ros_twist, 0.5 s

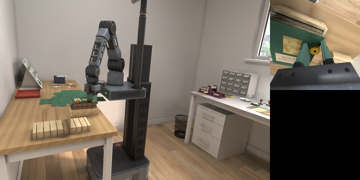R 318 244 105, 0 0 -100, -52 85 0, 31. Base. Camera 613 1355 460, -47 -85 -23, -88 47 8

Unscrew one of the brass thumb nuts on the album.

twist: {linear: {x: 0.000, y: 0.000, z: 0.000}, angular: {x: 0.02, y: 0.00, z: -1.01}}
gripper: {position: 0.031}
cmd_vel: {linear: {x: 0.000, y: 0.000}, angular: {z: 0.000}}
